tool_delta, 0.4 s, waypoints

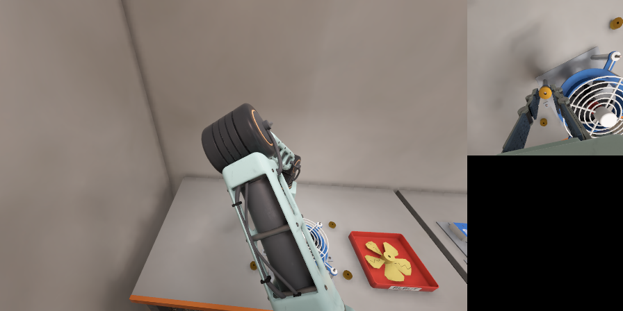R 172 657 485, 0 100 0, 96 0 -30, 29. Base. Camera 1575, 0 59 81, 100 0 0

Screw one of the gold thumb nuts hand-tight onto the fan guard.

R500500500500500502515 B500500500
